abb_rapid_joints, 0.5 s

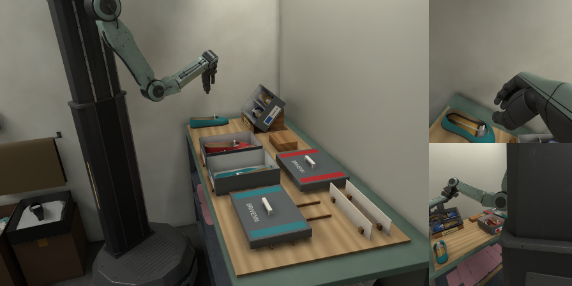R joints -78 18 93 39 -83 -51, 52 581 243, -15 12 -98, -69 70 18, 15, tips 20 39 149, 31 73 150, 8 73 150, -13 49 80. Torso joints 819. Base. Camera 1367 -787 767, -62 66 -41, 75 66 -7
MoveAbsJ [-77.8,17.8,93.2,39.2,-82.9,-51.1], vmax, fine, tool0;
g_MoveTo 15.3;
Set_thumb [19.6,39.0,148.5];
Set_index [30.7,73.4,150.1];
Set_middle [8.2,73.3,150.3];
Set_ring [-13.5,48.6,79.6];
Set_torso [819.2];
Set_base [0.0,0.0,0.0];

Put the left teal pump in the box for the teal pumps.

g_MoveTo 15.1;
Set_thumb [19.8,39.3,148.9];
Set_index [30.7,73.3,150.1];
Set_middle [8.2,73.5,150.3];
Set_ring [-13.4,48.6,79.7];
Set_torso [766.6];
Set_base [0.1,0.0,0.0];
